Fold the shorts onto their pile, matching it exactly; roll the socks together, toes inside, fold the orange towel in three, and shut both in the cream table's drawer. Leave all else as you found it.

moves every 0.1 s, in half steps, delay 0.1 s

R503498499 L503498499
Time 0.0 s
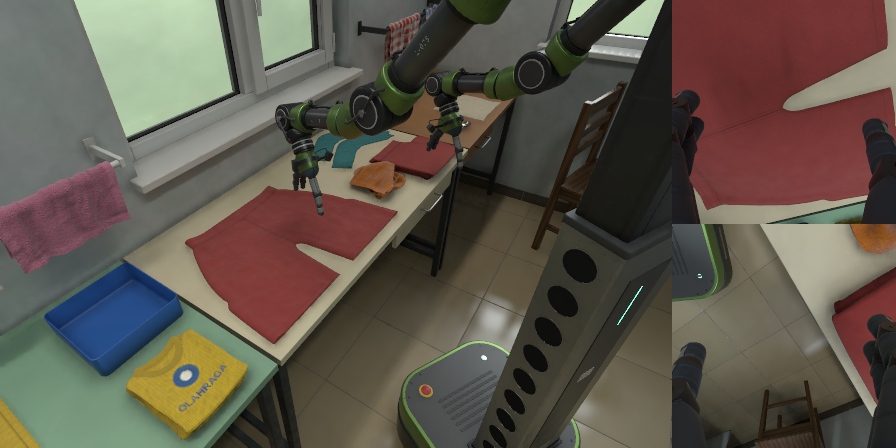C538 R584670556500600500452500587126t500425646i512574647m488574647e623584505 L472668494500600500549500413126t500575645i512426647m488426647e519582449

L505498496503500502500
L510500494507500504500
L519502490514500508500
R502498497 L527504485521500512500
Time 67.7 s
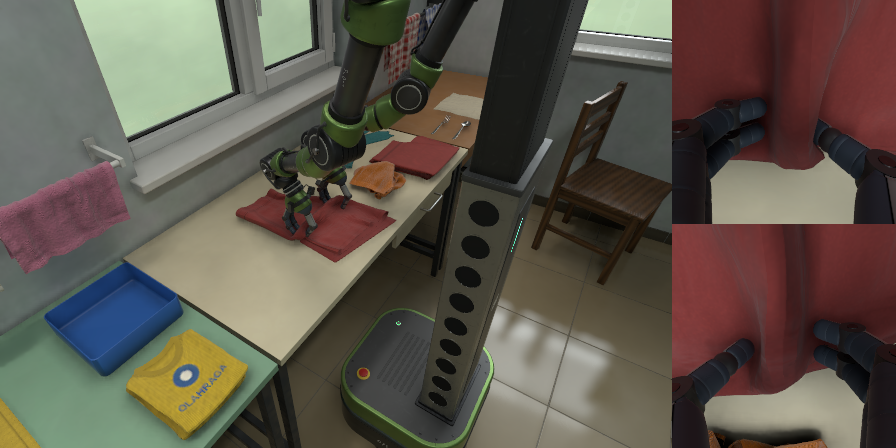C538 R489703536500600500417499556049t500466645i512532646m488532646e546602525 L463704497500600501583501444027t500522643i512478645m488477645e495602449

Rt500506499i500496500m500496500 Lt500503501i500498501m500499501
Rt500515497i500489498m500489498 Lt500506501i500494501m500495501
Rt500522494i500483496m500483496 Lt500509501i500491501m500492501
Ri500485497m500485497 Lt500508501i500491501m500492501
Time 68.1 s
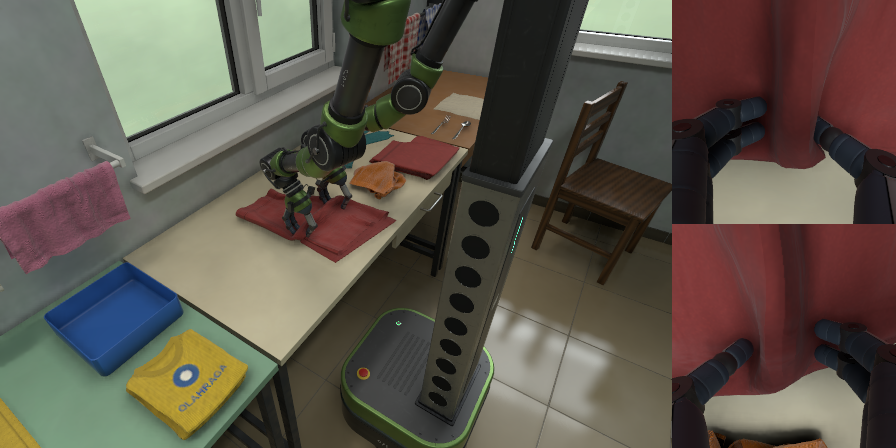C538 R489703536499600500417499556039t500472644i512528645m488528646e546602525 L463703497500600501583501444032t500526645i512477646m488476646e495602449

Rt500509498i500492499m500492499 Lt500507501i500491501m500492501
Rt500501502i500497501m500497501 Lt500505501i500492501m500492501
Rt500498503i500500502m500500502 Lt500504501i500492501
Rt500497502 Lt500502500i500497501m500497501
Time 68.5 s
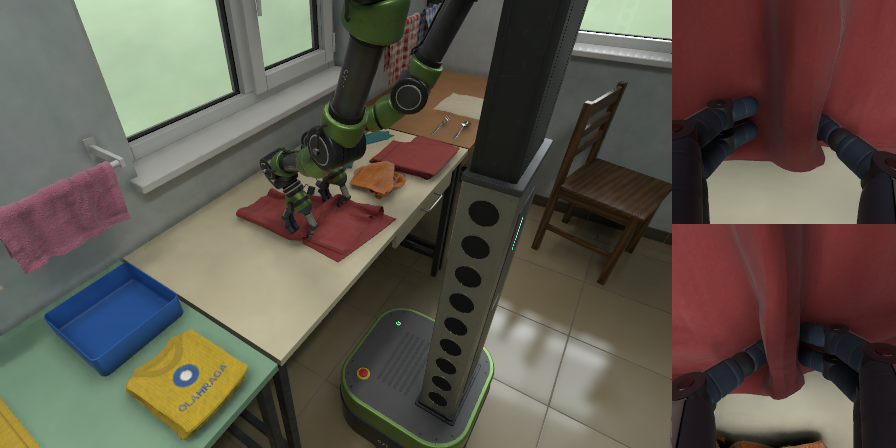C538 R489704536499600500417499556018t500483642i512519644m488518644e545602525 L463703497500600501583501444045t500532645i512470646m488470646e495602449

Rt500495502i500503501m500503501 Lt500495499i500503500m500504500
Rt500491502i500507501m500507501 Lt500488497i500509499m500509499
Rt500489502i500510501m500510501 Lt500482495i500514497m500514497
Rt500490502i500509502m500510502
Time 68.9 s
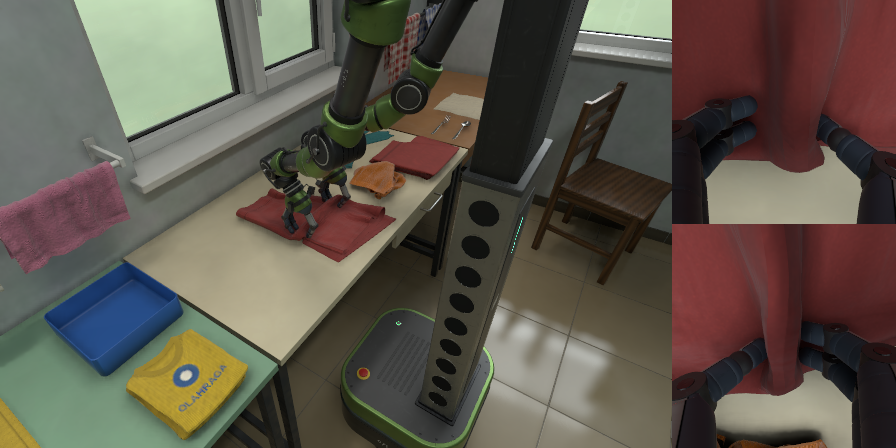C538 R489703536499600500417499556026t500478644i512521645m488521645e546602525 L463703497499600501583501444036t500526644i512474645m488473646e495602449

Rt500491502i500508502m500509502 Lt500493499i500507499m500508499
Rt500492501i500507501m500507501 Lt500499502i500502501m500503501
Rt500493501m500506501 Lt500502503i500500502m500500502
Rt500498501i500502501m500502501 Lt500502502i500499502
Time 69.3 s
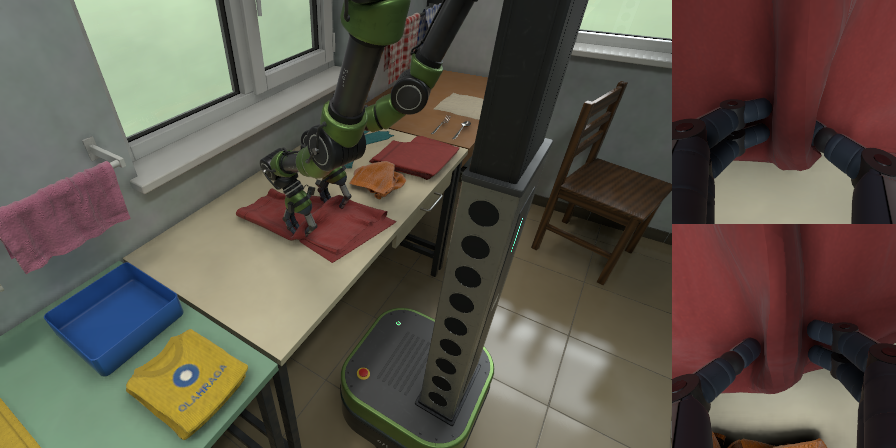C538 R489703536500600500417499556039t500472645i512527646m488528646e546602525 L463704497500600501583501444019t500517642i512482644m488481644e495602449

Rt500505500i500496500m500496500 Lt500504501i500497501m500498501
Rt500512497i500491498m500491498 Lt500506501i500494501m500495501
Rt500517495i500486497m500487497 Lt500508501i500492501m500493501
Rt500513496i500489497 Lt500507501i500492501m500492501
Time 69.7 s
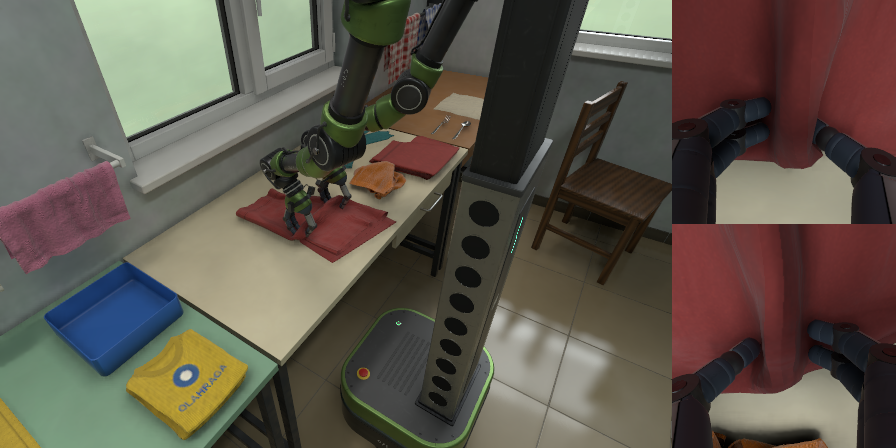C538 R489703536500600500417499556035t500474645i512526646m488526646e546602525 L463703497500600501583501444023t500521644i512481645m488481645e495602449

Rt500505499i500495499m500495499 Lt500506502i500492502m500492502
Rt500500502i500499501m500499501 Lt500505502i500493502m500493502
Rt500498502 Lt500502500i500496501m500496501
Rt500497502i500501501m500501501 Lt500496499i500502500m500502500
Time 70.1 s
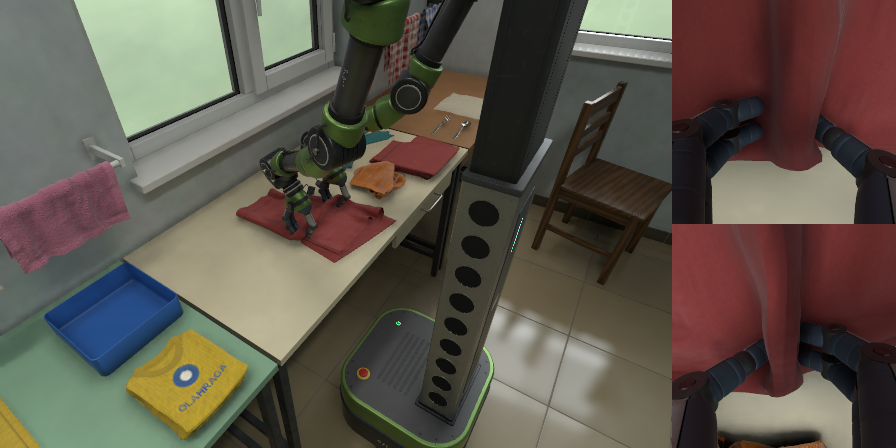C538 R489703536499600500417499556017t500483643i512518645m488518645e546602525 L463703497500600501583501444036t500527646i512475646m488475646e495602449

Rt500494502i500504501m500504501 Lt500491498i500506499m500507499
Rt500492502i500506502m500506502 Lt500487496i500510498m500510498
Rt500492502i500506502 Lt500489497
Rt500493502i500506502m500506502 Lt500494498i500505499m500505499
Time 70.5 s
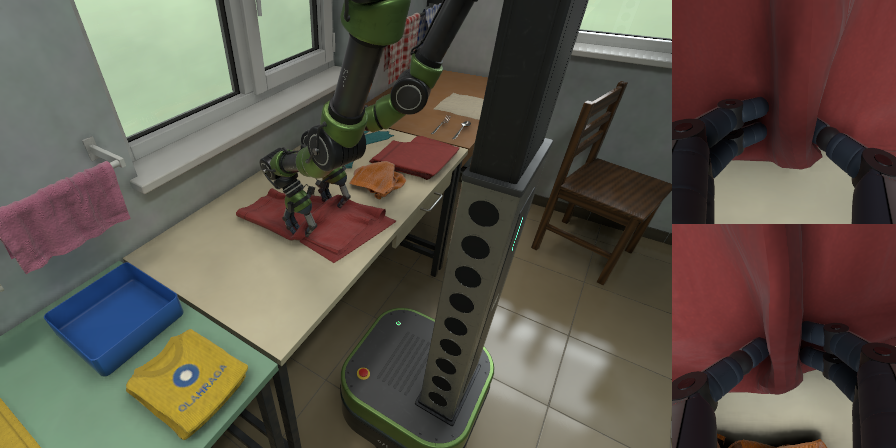C538 R489703536499600500417499556024t500479644i512520646m488520646e546602525 L463703497500600501583501444021t500519643i512481645m488481645e495602449

Rt500494501i500506501m500506501 Lt500499501i500502501m500502501
Rt500498501i500502501m500502501 Lt500501502i500500501m500500501
Rt500503500i500498500m500497500 Lt500502502i500499501m500499501
Rt500508498i500494499m500494499 Lt500504502i500497501m500497501
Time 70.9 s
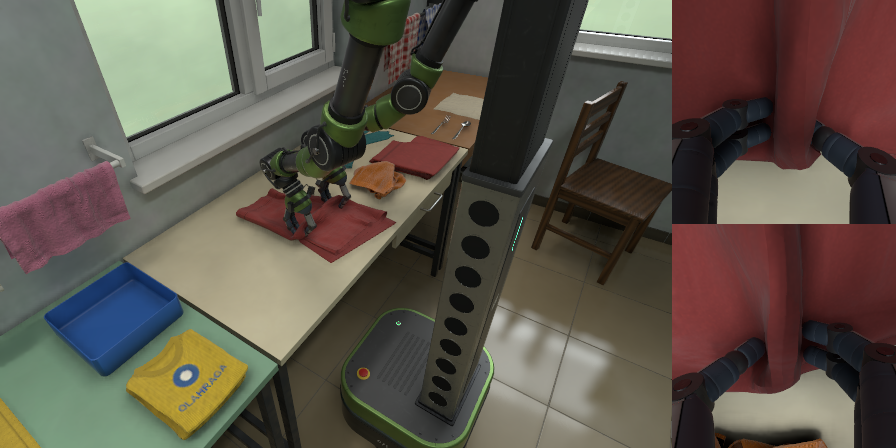C538 R489703536499600500417499556030t500476645i512523646m488523646e546602525 L463703497500600501583501444017t500517644i512483645m488483645e495602449

Rt500511497i500491498m500491498 Lt500506501i500496501m500496501
Rt500511496i500491497m500491497 Lt500503501i500498501m500498501
Rt500510497i500491498m500491498 Lt500502501
Rt500506499i500494499m500494499 Lt500499500i500499501m500499501
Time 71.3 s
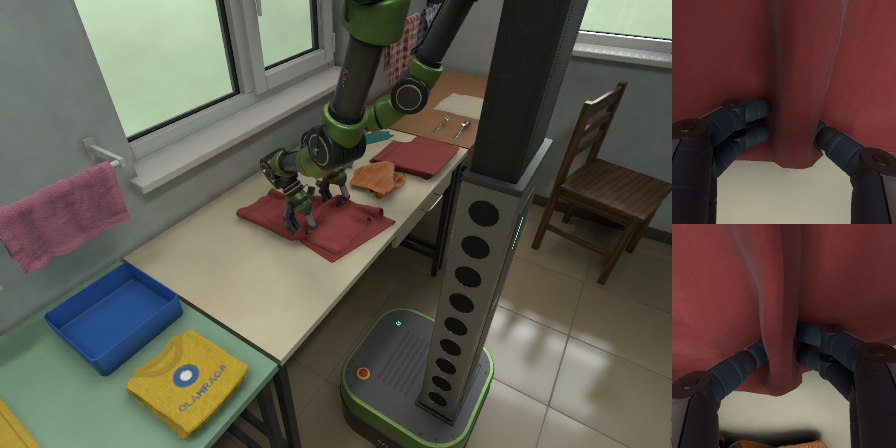C538 R489704536499600500417499556014t500485643i512516645m488516645e546602525 L463703497500600501583501444022t500520645i512482645m488482645e495602449

Rt500502500i500497500m500497500 Lt500495499i500502500m500502500
Ri500498500m500498500 Lt500491497i500505499m500505499
Rt500500501i500498500 Lt500485494i500510497m500510497
Rt500501500i500497500m500497500 Lt500482492i500514495m500514495
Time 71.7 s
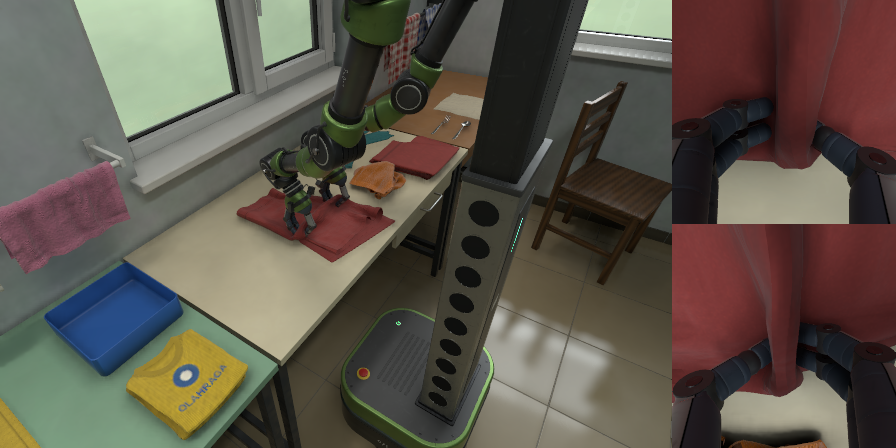C538 R489703536499600500417499556009t500488642i512514645m488513645e546602525 L463703497500600501583501444015t500515644i512484645m488484645e495602449

Rt500507498i500493498m500493498 Lt500482491i500515494m500515494
Rt500513495i500488496m500489496 Lt500483492i500515494m500515494
Rt500517492i500485494m500485494 Lt500483492i500515494m500515494
Rt500517491i500484493m500484493 Li500516494m500515494
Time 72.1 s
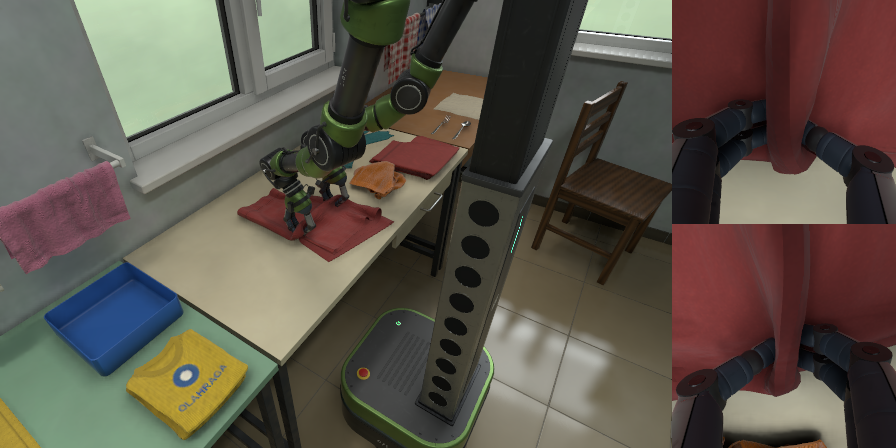C538 R489703536499600500417499556003t500491642i512511644m488511645e546602525 L463703497500600501583501444006t500510642i512487644m488487644e495602449

Rt500517491i500484493m500483493 Lt500483491
Rt500518491i500484493 Lt500482491m500516494
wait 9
Rt500514493i500487495m500486495
Rt500511495i500489496m500489496
Rt500509496i500491497m500490497
Rt500503499i500496499m500496499
Rt500493502i500505501m500505501
Rt500490504i500508502m500507502
Rt500489504i500509502m500508502
Rt500491503i500508502m500508502
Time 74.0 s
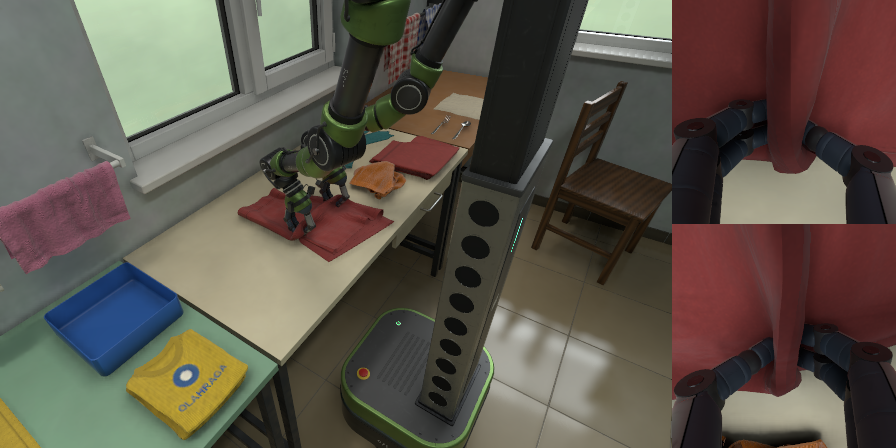C538 R489703536499600500417499556010t500486644i512513645m488513645e546602525 L463703497499600501583501444006t500510642i512488644m488488644e495602449

Rt500489501i500510501m500510501 Li500516493
Rt500490501i500509501m500510501
Rt500488501i500511501m500512501
Rt500490501i500509501m500510501
